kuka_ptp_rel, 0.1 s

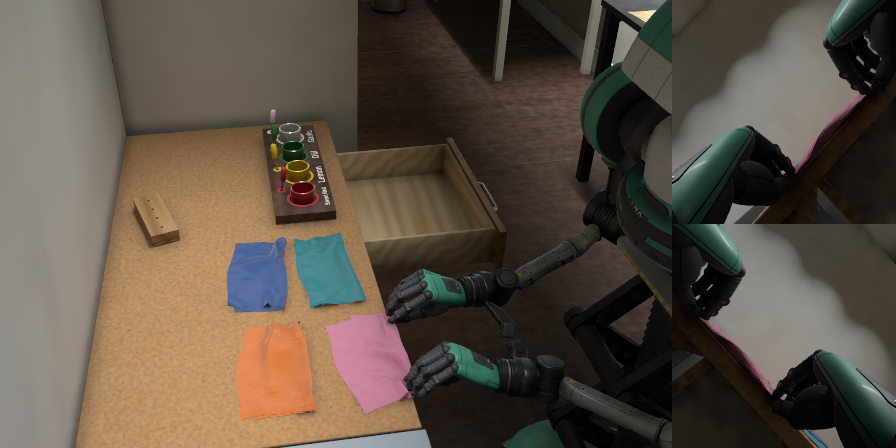R joints -6 14 -26 108 -105 -21 98, 514 -85 806, 87 0 -50, 48 25 84, 0, tips 16 42 125, 22 56 127, 3 52 127, -13 47 122, -27 49 110. L joints 15 36 -53 108 -80 -48 94, 517 85 807, 87 1 -50, -48 24 -84, 0, tips 15 -42 125, 22 -55 126, 2 -52 128, -13 -48 121, -28 -49 110. Torso joints 222. Base. Camera 766 991 1763, -11 -82 -56, -99 14 -1

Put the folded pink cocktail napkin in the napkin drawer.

R: PTP_REL {A1 -0.70, A2 -1.21, A3 1.04, A4 0.79, A5 1.39, A6 1.54, A7 -2.26}
L: PTP_REL {A1 -0.18, A2 0.16, A3 0.05, A4 0.40, A5 0.10, A6 -0.09, A7 -0.21}
